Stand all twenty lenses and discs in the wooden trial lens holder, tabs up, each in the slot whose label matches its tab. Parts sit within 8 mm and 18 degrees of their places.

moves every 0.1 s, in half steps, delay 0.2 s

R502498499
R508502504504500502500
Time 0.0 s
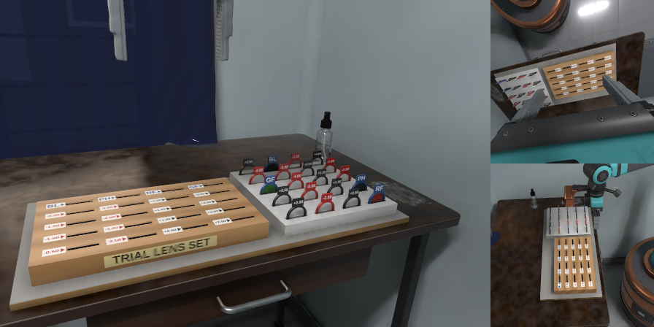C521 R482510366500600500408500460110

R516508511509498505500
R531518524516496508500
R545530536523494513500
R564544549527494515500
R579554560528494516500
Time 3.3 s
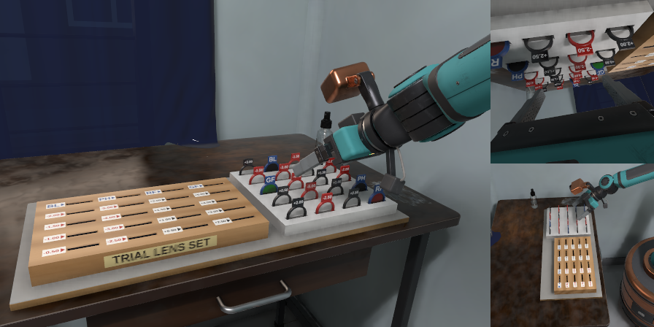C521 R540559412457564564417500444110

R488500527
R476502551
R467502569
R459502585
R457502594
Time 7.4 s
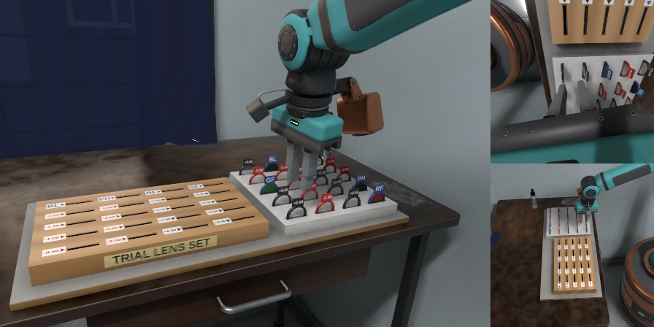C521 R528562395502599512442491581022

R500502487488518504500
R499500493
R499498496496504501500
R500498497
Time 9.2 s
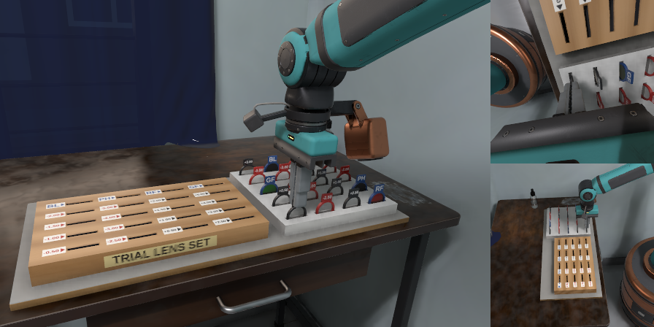C521 R527569391500600500459500591002

R499446498
R490428500
R465420504
R435424510
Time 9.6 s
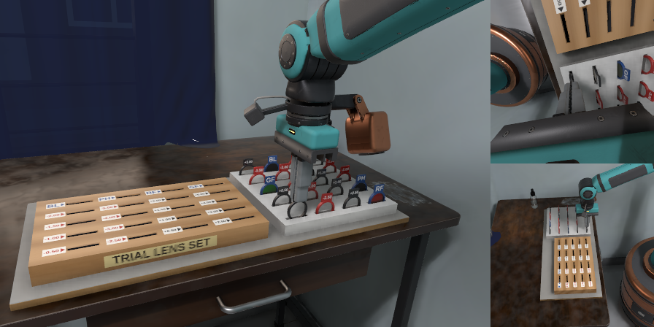C521 R527566391500600500459500591002

R405442515
R387462517500500500500
R378480519
R375492518
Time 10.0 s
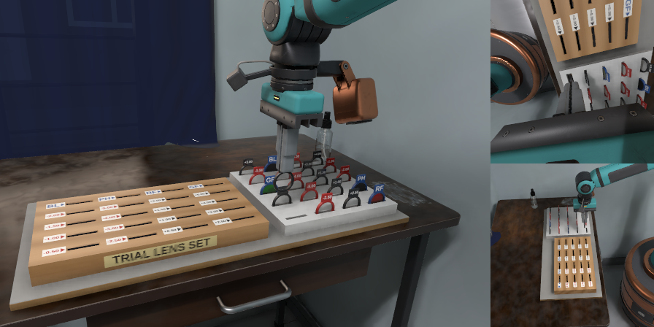C521 R518553392500600500459500591002

R375496518
R378500519
R389502517
R404504516
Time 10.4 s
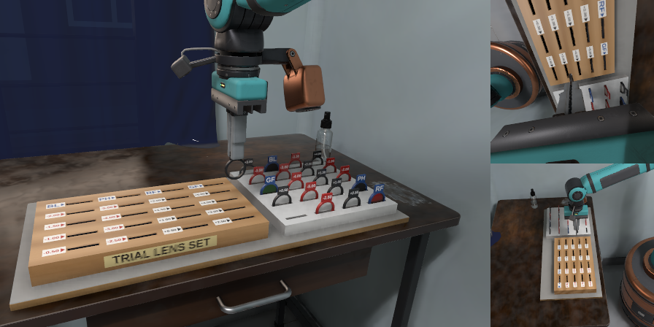C521 R498551395501600500459500591002

R423506512
R443508508
R465508504
R482506503
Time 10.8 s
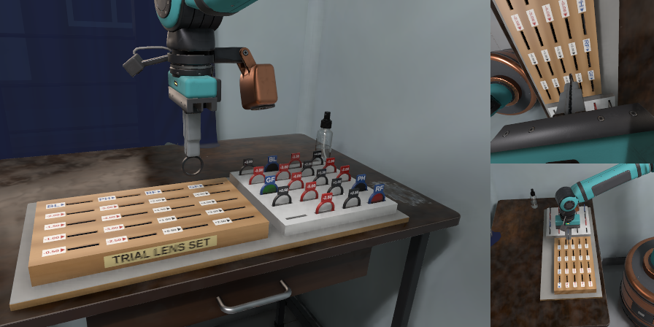C521 R480552398501600500459500591002

hold
hold
hold
hold
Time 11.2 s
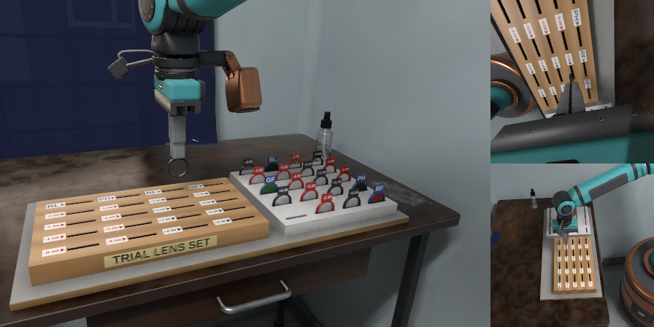C521 R476553399500600500459500591002

hold
hold
R503498498
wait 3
R502518499
R502538499
R502550499
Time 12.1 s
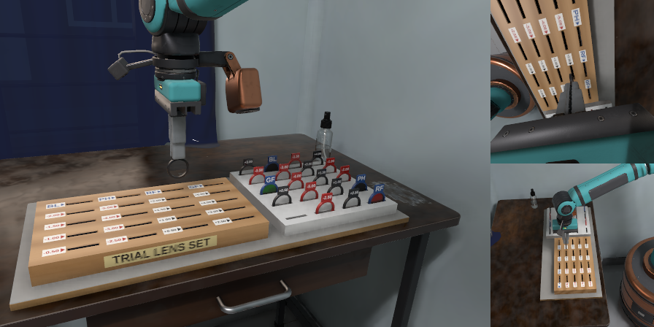C521 R476554399500600500459500591002

R502552499
R502546499
R502540499
R502532499
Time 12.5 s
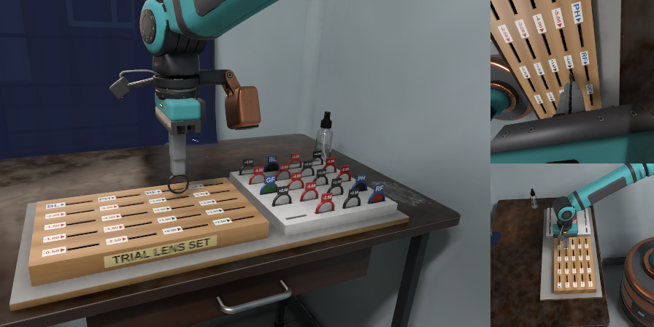C521 R476562399500600500459500591002

R502526499
hold
R502506499
hold
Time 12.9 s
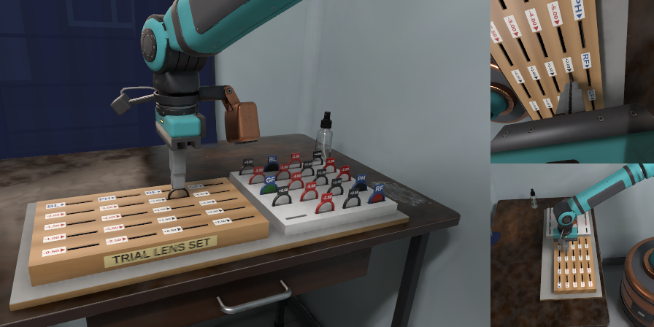C521 R476568399500600500459500591002

hold
R502500499500500500520
hold
R503500498
hold
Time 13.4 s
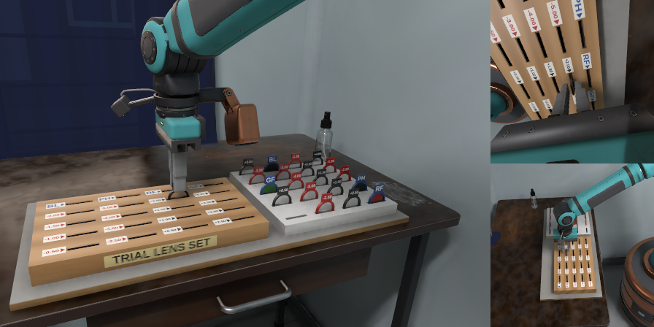C521 R476568399500600500459500591022

R502490499
R502478499
R510464500
R528452501
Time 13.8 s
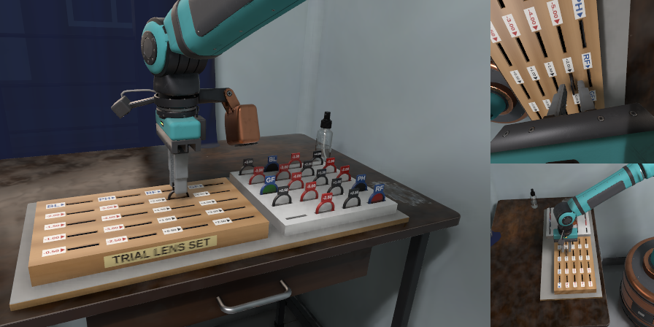C521 R476567399500600500459500591022

R555452503
R586462504
R610478505
R622488507
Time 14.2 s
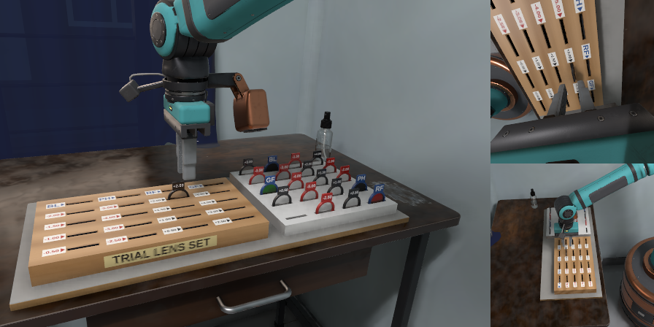C521 R481561399500600500459500591022

R627496508
R627500508
R619504507
R605506505
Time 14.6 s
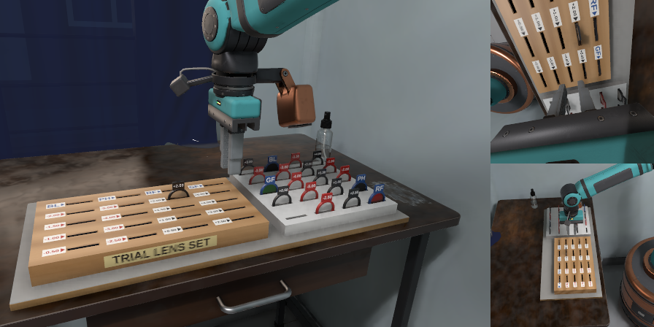C521 R504559401499600500459500591022

R586510504
R565514503
R544516501
R526514500
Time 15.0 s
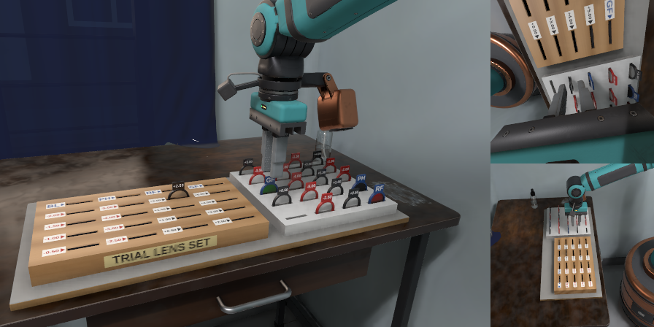C521 R518561402499600500459500591022

hold
hold
hold
hold
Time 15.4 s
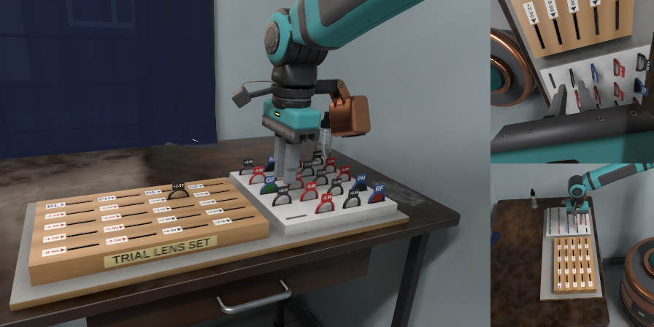C521 R522563402500600500459500591022

hold
hold
R499498498
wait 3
R499518498
R499538498
R499542498
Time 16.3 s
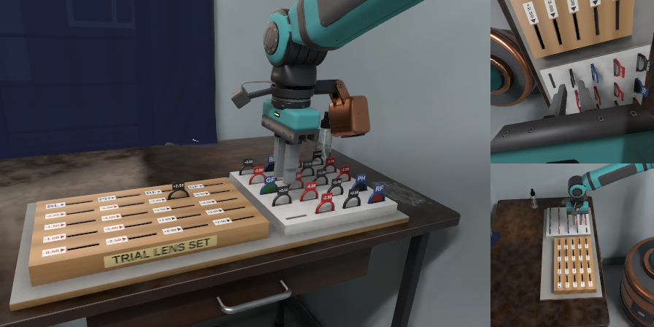C521 R522563402500600500459500591022

R502528499500500500478
hold
hold
hold
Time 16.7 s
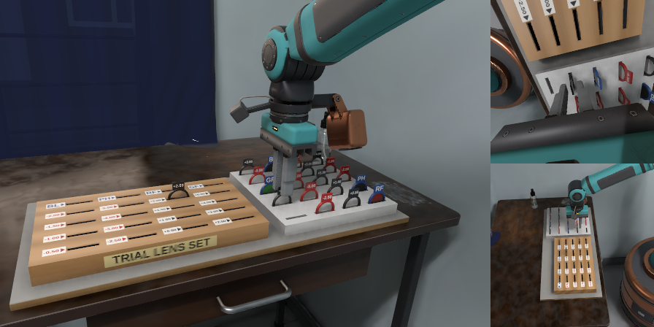C521 R522569402500600500459500591008

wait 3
R500484497
R499468498
R498442497
R491426492
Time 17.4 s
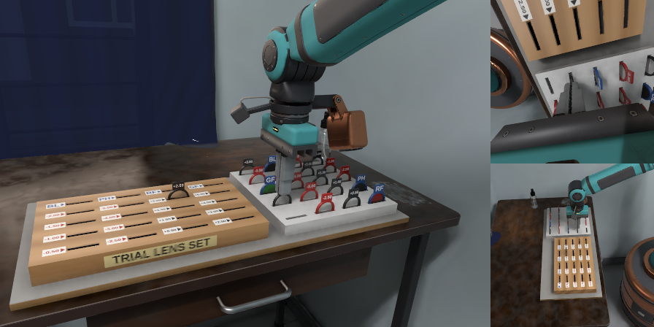C521 R522569402500600500459500591002

R469418473
R440424453
R417442435
R403464423
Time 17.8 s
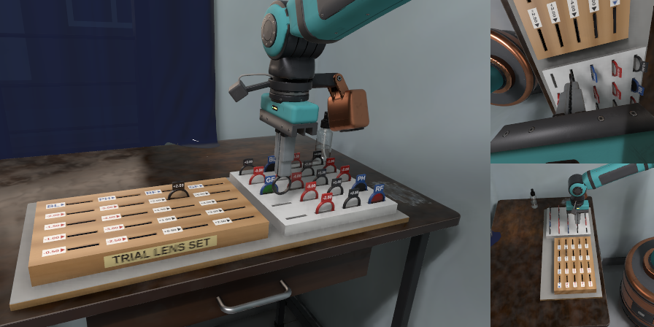C521 R520559401500600500459500591002

R396484418
R396494418
R406500424
R419504434
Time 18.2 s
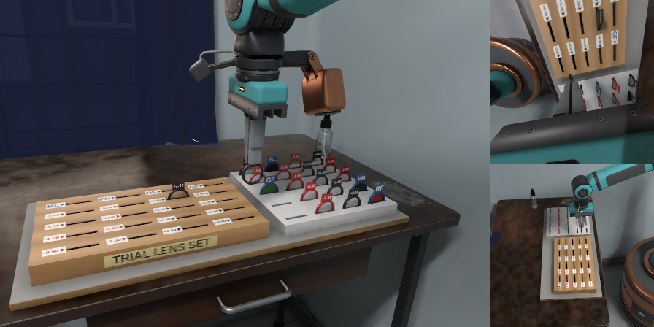C521 R506551389501600501459500591002

R436506446
R451510460
R469510473
R483508485
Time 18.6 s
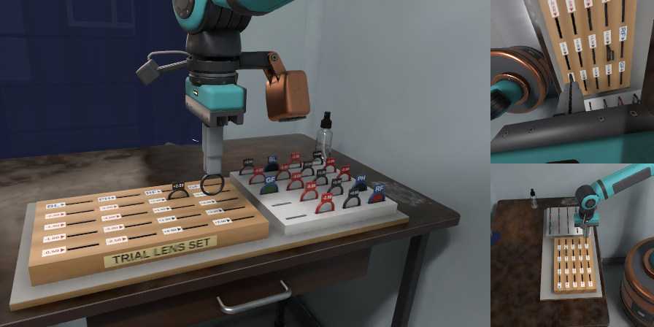C521 R490552377501600501459500591002

hold
hold
hold
R502518499
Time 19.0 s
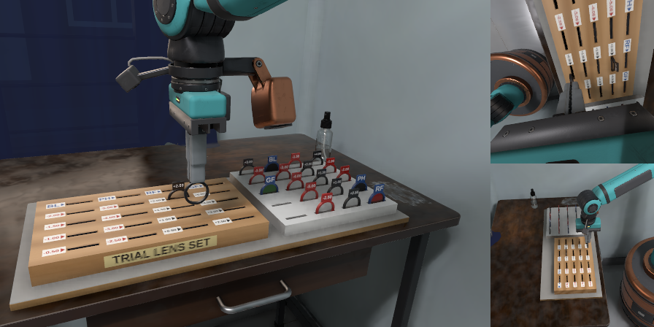C521 R487553375500600500459500591002

R500538500
R500552500
R500552500
R502546499
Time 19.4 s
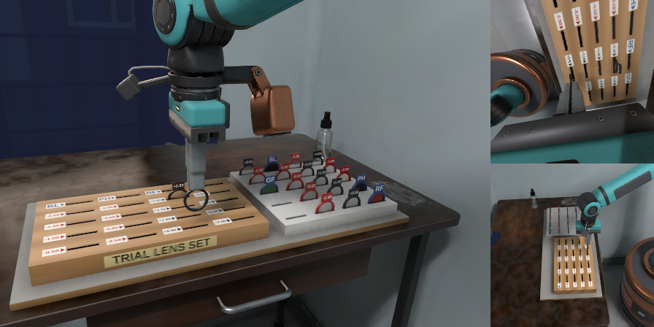C521 R487557375500600500459500591002

R502540499
R502532499
R502526499
R502516499
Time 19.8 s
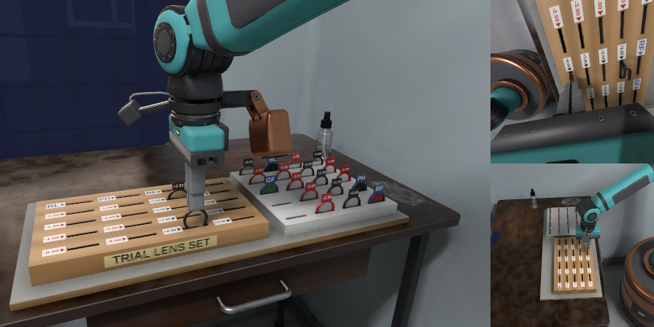C521 R487566375500600500459500591002

hold
hold
hold
R502502499500500500520
hold
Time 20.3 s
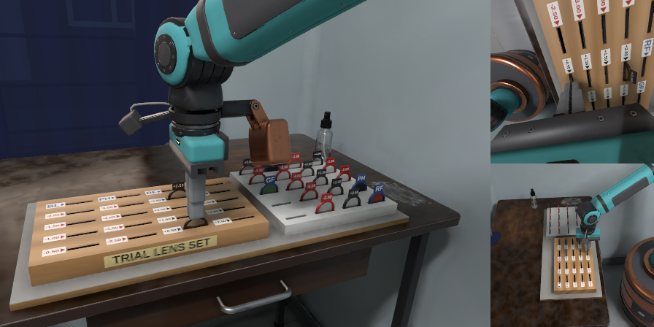C521 R487568375500600500459500591002

R502500499
hold
R502488499
R502478499
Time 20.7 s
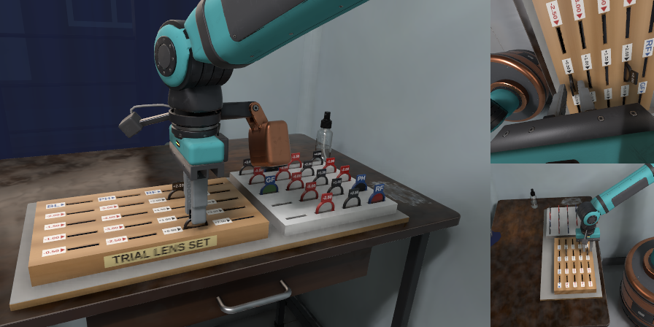C521 R487568375500600500459500591022

R508464507
R520452522
R538452546
R558464572
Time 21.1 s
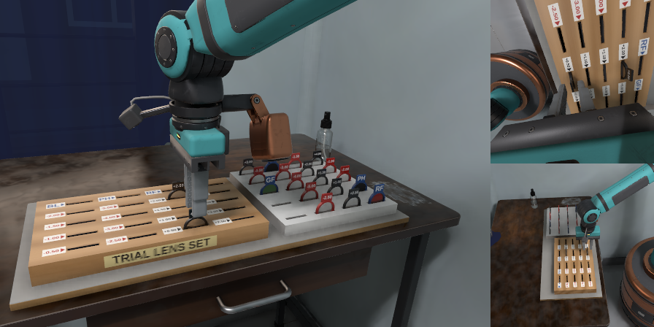C521 R488564376500600500459500591022

R571478589
R582490599
R584496602
R584500602
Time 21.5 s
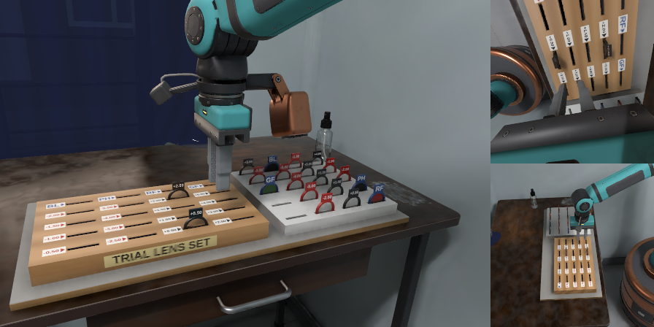C521 R496559387500600500459500591022

R579504596
R569506586
R557512570
R544516554
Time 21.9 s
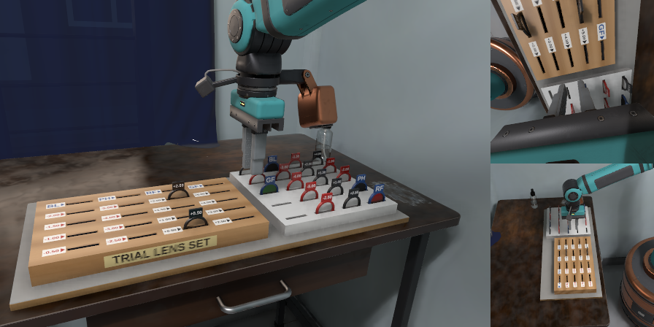C521 R509560404500600499459500591022

R530516535
R518512519
R508508507
hold
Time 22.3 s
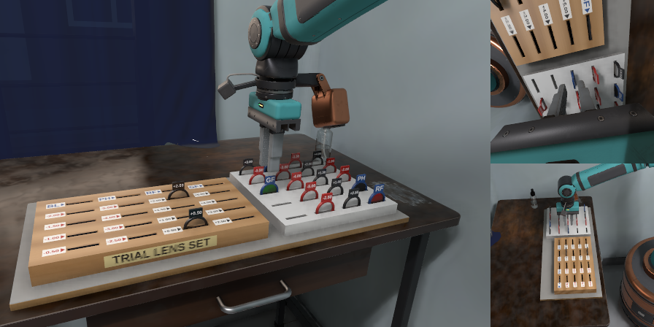C521 R516562413500600500459500591022

hold
hold
R502518499
R502536499
R502540499
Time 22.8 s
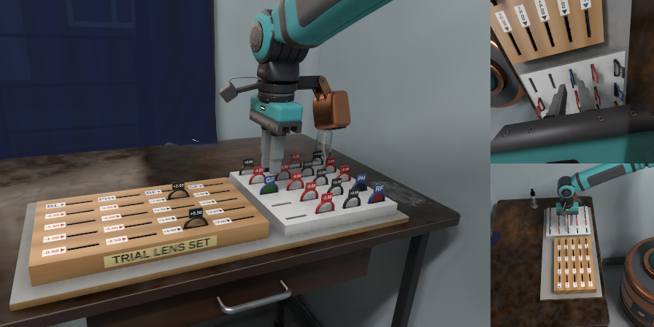C521 R517563413500600500459500591022

R499528498500500500478
R500512497
hold
R502498499
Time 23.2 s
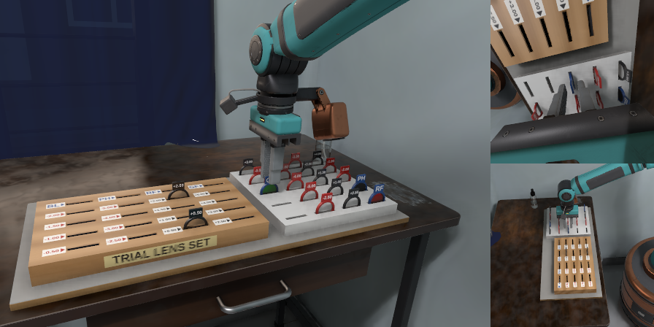C521 R517569413500600500459500591008

hold
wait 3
R499486498
R499472498
R499448498
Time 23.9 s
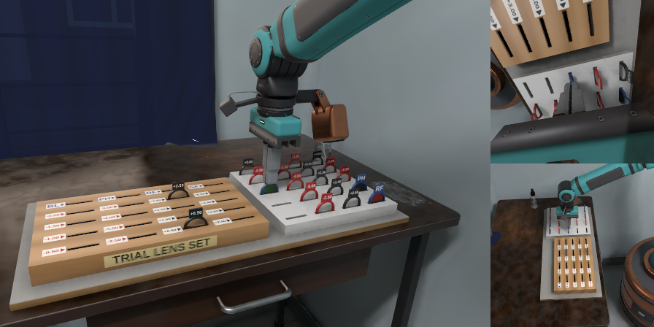C521 R517569413500600500459500591002

R496432498
R476420498
R451418502
R422436504
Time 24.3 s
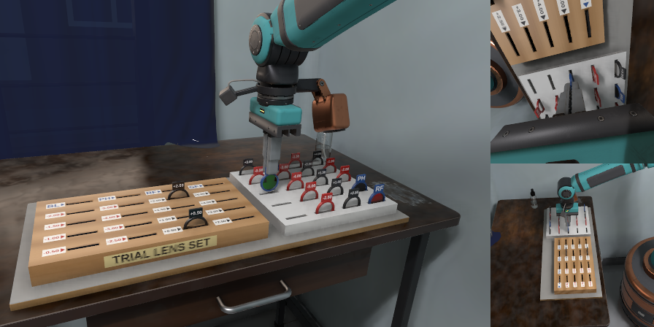C521 R516561414500600500459500591002

R404460506
R401484503
R410496504
R428504502
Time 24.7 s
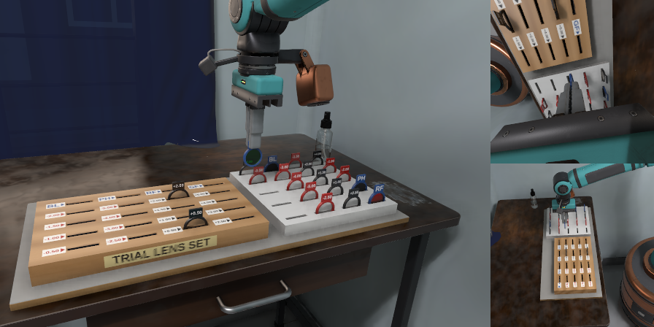C521 R504552414501600500459500591002

R448508502
R467508500
R483506501
R494502499
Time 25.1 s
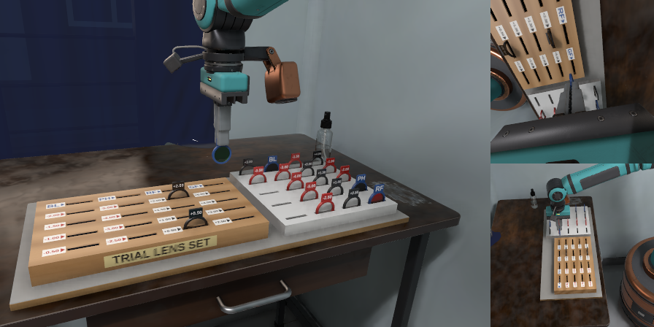C521 R493552415501600500459500591002

hold
hold
hold
R502518499
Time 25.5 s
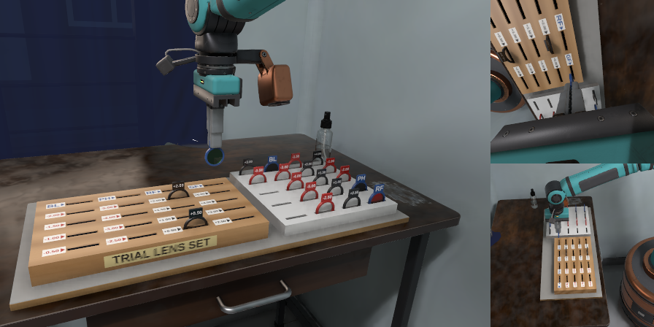C521 R491553415500600500459500591002

R502538499
R502552499
R502552499
R502546499
R502540499
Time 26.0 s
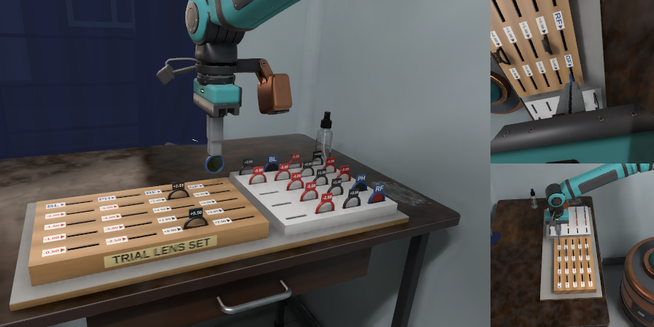C521 R491558415500600500459500591002

R500532497
R500526497
hold
R502506499
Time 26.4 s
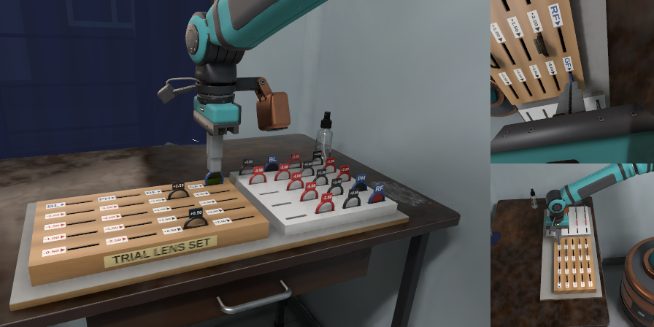C521 R491567415500600500459500591002

hold
hold
R502502499500500500520
hold
